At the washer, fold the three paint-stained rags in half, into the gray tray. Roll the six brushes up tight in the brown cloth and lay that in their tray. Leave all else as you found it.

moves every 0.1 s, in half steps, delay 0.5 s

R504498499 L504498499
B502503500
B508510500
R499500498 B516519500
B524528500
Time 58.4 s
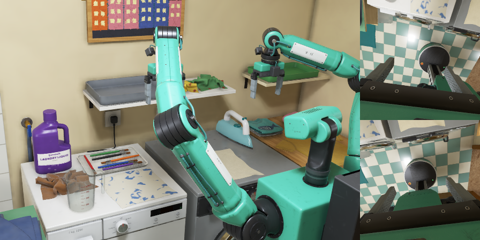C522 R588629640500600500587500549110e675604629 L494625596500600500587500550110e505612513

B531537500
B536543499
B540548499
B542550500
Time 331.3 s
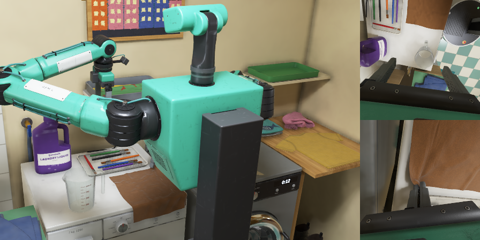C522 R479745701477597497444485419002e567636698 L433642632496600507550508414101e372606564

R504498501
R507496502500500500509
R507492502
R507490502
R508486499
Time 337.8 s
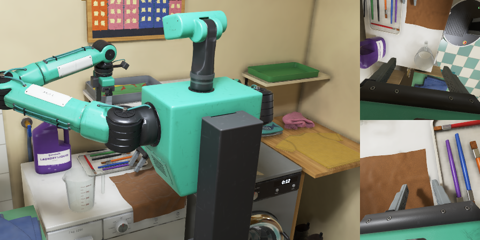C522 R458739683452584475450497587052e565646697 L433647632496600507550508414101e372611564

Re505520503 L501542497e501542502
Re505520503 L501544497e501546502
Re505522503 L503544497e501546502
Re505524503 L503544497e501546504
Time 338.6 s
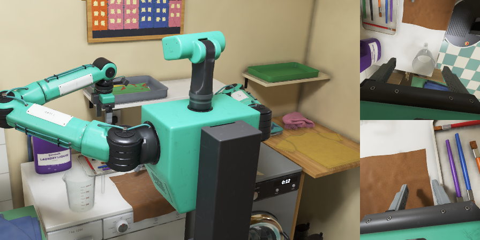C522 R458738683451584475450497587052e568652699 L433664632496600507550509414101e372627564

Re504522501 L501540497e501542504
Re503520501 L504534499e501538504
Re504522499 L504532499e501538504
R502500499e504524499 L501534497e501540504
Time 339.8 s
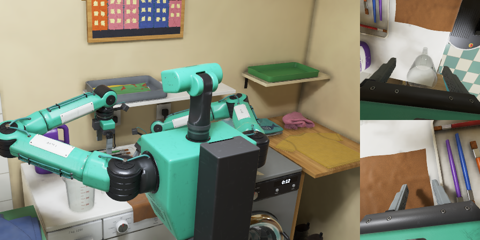C522 R458738683452584475450497587052e573663699 L433689632496600507550508414101e372653564

Re497504499 Le501504502
hold
hold
L502498499
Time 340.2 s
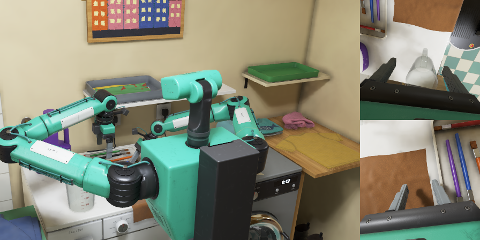C522 R458738683451584475450497587052e574666699 L434694632496600507550508414101e372657565

hold
Re498512501
Re507534502
Re509560503
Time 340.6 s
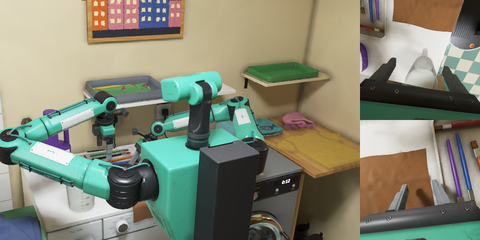C522 R458739683451584475450497587052e574666699 L433695632496600507550508414101e372658564

Re511570501 Le501498502
Re506570498
Re507572496
R502498499e502572493
Re500554494
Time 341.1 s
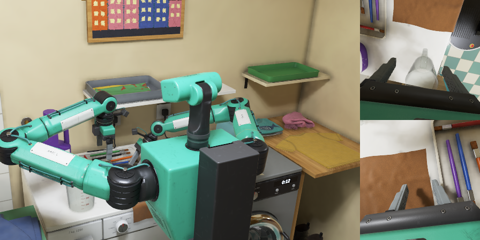C522 R458739683451584475450497587052e574669699 L433695632496600507550508414101e372658564

hold
hold
hold
R495500504
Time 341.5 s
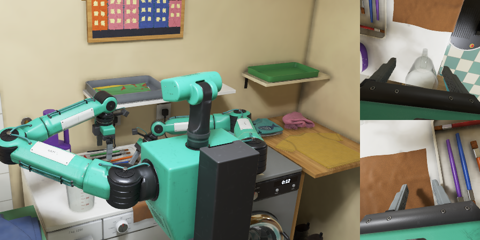C522 R458739683452584475450497587052e577683699 L434695632496600507550508414101e372658564

R489500512
R480500523500502500500
R472502532
R466502538500502500500
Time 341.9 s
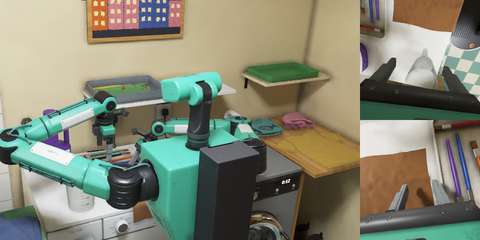C522 R458739683452584475450497587052e577689698 L434694632496600507550509414101e372658564

R465502541
R465502541
R467504542500502500500
R467504542
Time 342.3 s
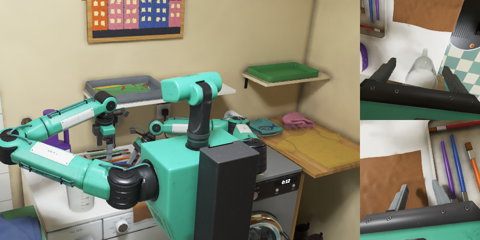C522 R454739687451584475451497587052e575690698 L434694632496600507550509414101e372658564

R470502537
R479502528
R489500518
R495500510
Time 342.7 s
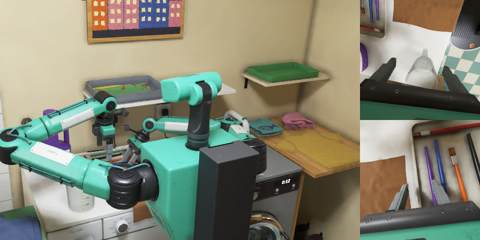C522 R447740695452584475451498587052e567691697 L433695632496600507550508414101e372658564

R499498503
hold
hold
hold
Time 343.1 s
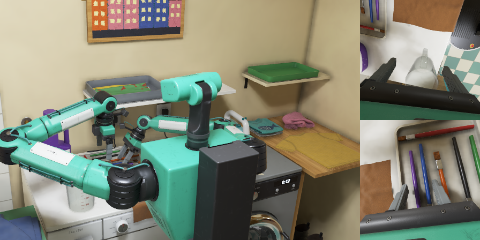C522 R441741703452584475452498587052e559692696 L433695632496600507550508414101e372658564

R503500497e500494500
R505502496
R507504496
R506508494498500501500
R504508494
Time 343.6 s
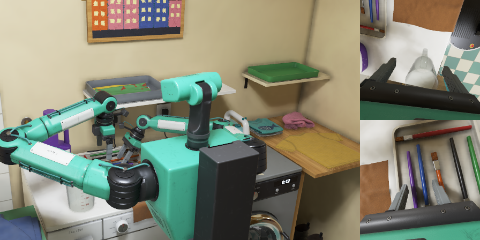C522 R440741704451584476452497588052e558693696 L433695632496600507550509414101e372658564

R503506495
R503506497
R503506497
R502506499
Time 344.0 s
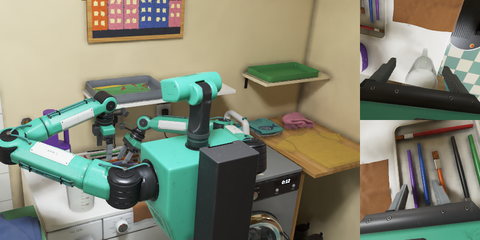C522 R441742703451584476452497588052e559692696 L433695632496600507550508414101e372658564

R502506499
R501506497
R501504497
R502498499
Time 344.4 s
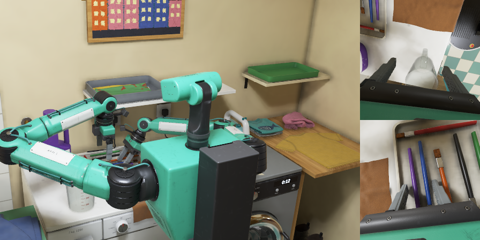C522 R442744703451584475452498588052e559693696 L433695632496600507550508414101e372658564

hold
hold
hold
hold
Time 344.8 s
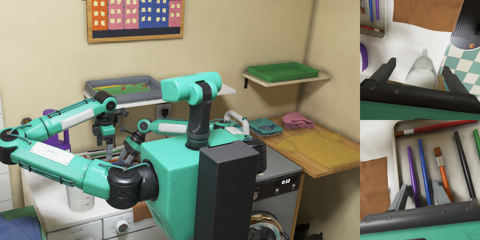C522 R442745702451584475452498588052e559694696 L434694632496600507550509414101e372658564

hold
R501498497500500500492
hold
R501496497500500500493
hold
R502496499500500500494
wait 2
R501498497500500500494
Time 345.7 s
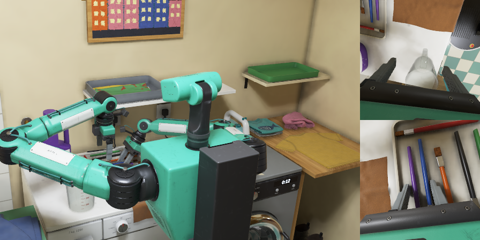C522 R442745702451584475452498588044e559694696 L433695632496600507550508414101e372658564

hold
R502498499500500500494
R502498499
hold
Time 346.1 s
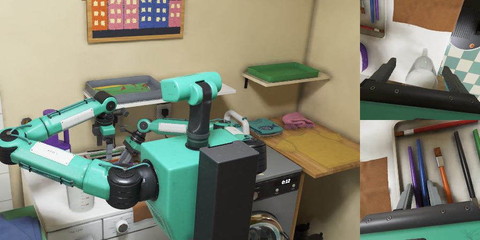C522 R442745703451584475452498588032e559694696 L433695632496600507550508414101e372658564

hold
hold
R501498497500500500505
hold
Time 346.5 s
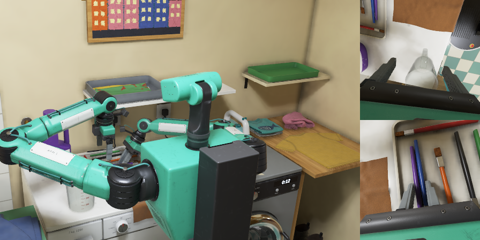C522 R441745703452584475452498588024e559694696 L433695632496600507550508414101e372658564

R502498499
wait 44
R503494497
R503490497
R505484496
R506480494
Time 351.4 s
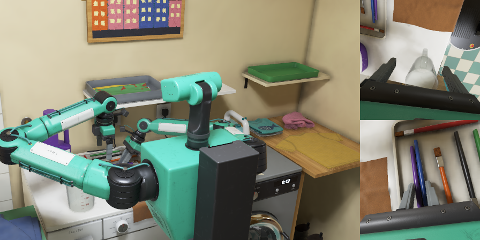C522 R441745703452584475452499588024e559694696 L433695632496600507550508414101e372658564

R517480486
R526482477502498499500
R538488467
R543494459500498500500
R549498455e547498504
